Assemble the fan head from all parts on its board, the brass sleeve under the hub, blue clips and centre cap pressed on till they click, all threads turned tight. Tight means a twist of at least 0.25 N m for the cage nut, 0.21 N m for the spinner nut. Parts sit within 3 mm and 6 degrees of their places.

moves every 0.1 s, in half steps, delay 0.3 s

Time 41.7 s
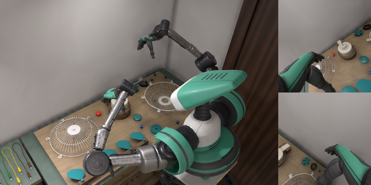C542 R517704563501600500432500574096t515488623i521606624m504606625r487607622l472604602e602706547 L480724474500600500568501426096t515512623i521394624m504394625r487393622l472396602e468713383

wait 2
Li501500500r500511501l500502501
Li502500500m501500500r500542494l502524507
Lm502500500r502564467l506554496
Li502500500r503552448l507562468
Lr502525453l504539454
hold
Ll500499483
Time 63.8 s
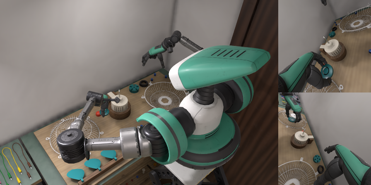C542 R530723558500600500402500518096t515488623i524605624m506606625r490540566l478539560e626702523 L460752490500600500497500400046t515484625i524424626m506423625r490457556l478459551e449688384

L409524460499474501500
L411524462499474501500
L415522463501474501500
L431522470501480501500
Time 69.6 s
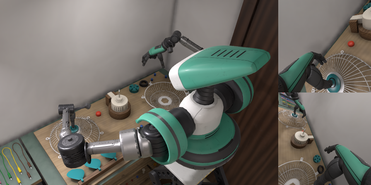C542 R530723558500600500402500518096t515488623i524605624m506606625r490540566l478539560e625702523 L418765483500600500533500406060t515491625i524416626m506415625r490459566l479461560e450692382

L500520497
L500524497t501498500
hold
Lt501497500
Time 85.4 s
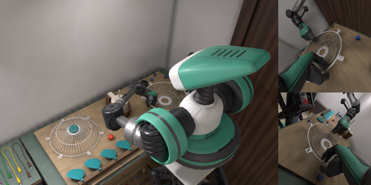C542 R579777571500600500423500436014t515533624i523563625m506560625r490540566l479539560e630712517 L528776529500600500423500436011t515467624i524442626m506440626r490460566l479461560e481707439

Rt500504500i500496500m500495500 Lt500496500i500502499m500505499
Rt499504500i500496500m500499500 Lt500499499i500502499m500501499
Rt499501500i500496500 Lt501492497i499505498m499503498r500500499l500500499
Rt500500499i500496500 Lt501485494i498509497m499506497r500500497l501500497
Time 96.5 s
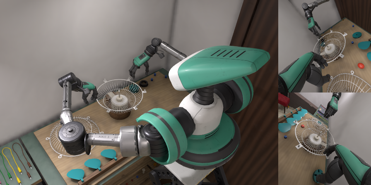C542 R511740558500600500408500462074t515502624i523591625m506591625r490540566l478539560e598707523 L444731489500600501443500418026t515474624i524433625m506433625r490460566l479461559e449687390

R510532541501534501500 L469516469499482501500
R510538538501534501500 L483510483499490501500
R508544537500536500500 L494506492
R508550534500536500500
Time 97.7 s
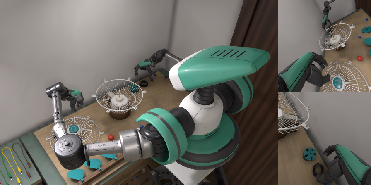C542 R517765584500600500408500540074t514502624i523591625m506591625r490540566l478539560e602714520 L431732476500600500465500406026t515474624i524433625m506433625r490460566l479461559e449686376

R504534516501522499500
R504520510501512499500
hold
R500500500
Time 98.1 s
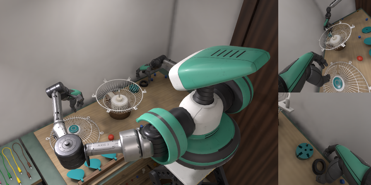C542 R519776589499600500420500561074t514502624i523591625m506592625r490540566l478539560e599716519 L431732476500600500465500406026t515474624i524433625m506433625r490460566l479461559e449686376

R499498499500500500500
hold
R500502500
R503506500
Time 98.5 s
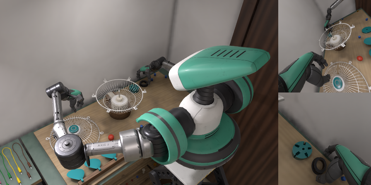C542 R519779590500600500424500565074t514502624i523591625m506591625r490540566l478539560e598717518 L431732476500600500465500406026t515474624i524433625m506433625r490460566l479461559e449686376

R503510500
R503512500
R501510499
R501510499
R500510500
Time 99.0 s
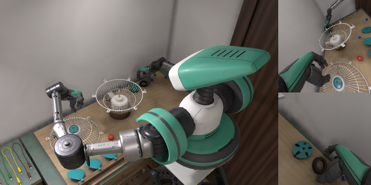C542 R519780590500600500424500565074t514502624i523591625m506591625r490540566l478539560e598717518 L431732476500600500465500406026t515474624i524433625m506433625r490460566l479461559e449686376

R500512500
R500510500
R500510500
R500510500
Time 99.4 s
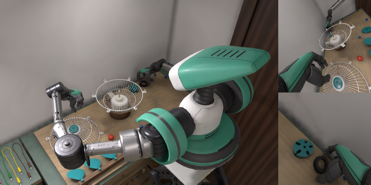C542 R519782590500600500424500565074t514502624i523591625m506592625r490540566l478539560e597718518 L431732476500600500465500406026t515474624i524433625m506433625r490460566l479461559e449686376

R500512500
R500510500
R501498499
Rt501501500
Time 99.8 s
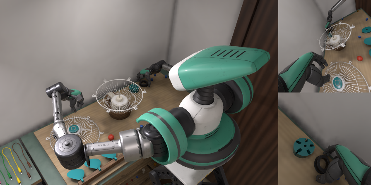C542 R519785590500600500424500565074t514502624i523591625m506591625r490540566l478539560e596718517 L431732476500600500465500406026t515474624i524433625m506433625r490460566l479461559e449686376

hold
hold
hold
hold
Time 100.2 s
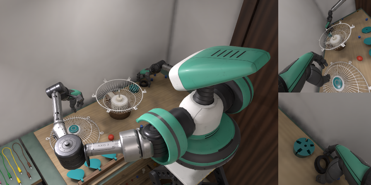C542 R519785590500600500424500565074t515502624i523591625m506592625r490540566l478539560e596718517 L431732476500600500465500406026t515474624i524433625m506433625r490460566l479461559e449686376

R501496499t500506500i500494500m500495500
R501494499
Rt500506500m500495500
R501496499t500505500i500495500m500495500
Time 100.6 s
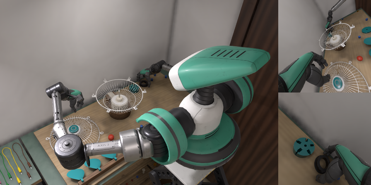C542 R519785590500600500424500565074t515503624i523591625m506592625r490540566l478539560e596718517 L431732476500600500465500406026t515474624i524433625m506433625r490460566l479461559e449686376

Rt500505500i500495500m500495500
Rt500505500i500495500m500495500
Rt500504500i500495500m500495500
Rt500504500i500495500m500495500
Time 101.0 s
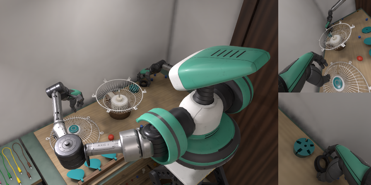C542 R520784590500600500424500565059t515510624i523584625m506585625r490540566l478539560e597718517 L431732476500600500465500406026t515474624i524433625m506433625r490460566l479461559e449686376

Rt500499500i501500500m500495500
Rt500504500i500499500m500499500
R500500500t500512499i500496500m500496499r500500498l501501498
Rt501521497i499491499m500493498r500500497
R500496500t501521497i499490499m500491498l501501497
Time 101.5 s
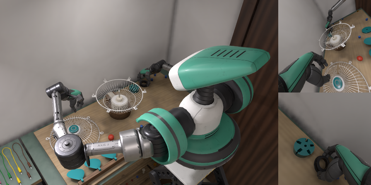C542 R520784590500600500424500565052t515512624i524579625m506579626r490540566l478539560e597718517 L431732476500600500465500406026t515474624i524433625m506433625r490460566l479461559e449686376

R497480494500496500500t501521496i499488498m500489497r500500497
R494460489500490500500r500500497l501500498
R487442476500480500500l500500498
R480428463500472500500r500500497l500500498
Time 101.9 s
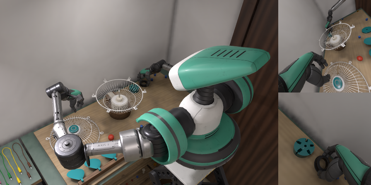C542 R520783590500600500424500565049t515515624i524579625m506579625r490540563l479540557e597718517 L431732476500600500465500406026t515474624i524433625m506433625r490460566l479461559e449686376

R479420459500466500500
R476418456500464500500r500501497l500501498
R476418456500464500500
R476420456500464500500
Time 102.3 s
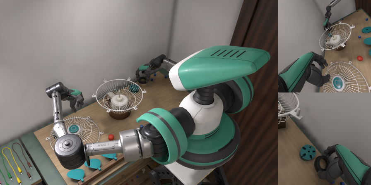C542 R516770584500600500414500552048t515515624i524578625m506579625r490540560l479540554e601717519 L431732476500600500465500406026t515474624i524433625m506433625r490460566l479461559e449686376

R477418458499464499500t502521497r500501498l500501498
R477420458497464500500
R475422455499464501500
R472428452500464500500t502521496r500501499
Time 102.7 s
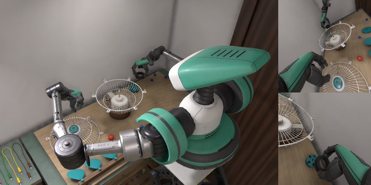C542 R511753575500600501404500527048t515515624i524578625m506579625r490541558l478541553e603713521 L431732476500600500465500406026t515474624i524433625m506433625r490460566l479461559e449686376

R469438446500464500500
R467452442499464499500
R465464436499464499500
R462474431500466500500e467488499
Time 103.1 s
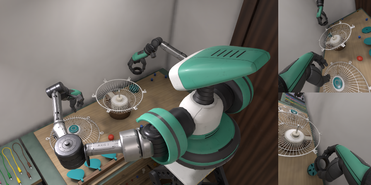C542 R505737565500600501400500501048t515515624i524578625m506579625r490542556l478542551e599708523 L431732476500600500465500406026t515474624i524433625m506433625r490460566l479461559e449686376

R458488424500466500500e467494496
R456496422500466500500
R453502419499464501500
R453504419499464501500
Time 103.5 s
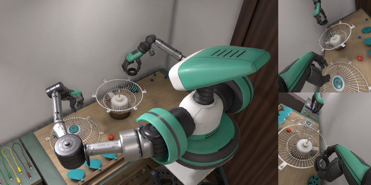C542 R497730551500600501403500475048t515515624i524578625m506579625r490542556l478542551e592705523 L431732476500600500465500406026t515474624i524433625m506433625r490460566l479461559e449686376

R455512421500466500500
R458518424500466500500
R466534441500474500500
R479550462500484500500
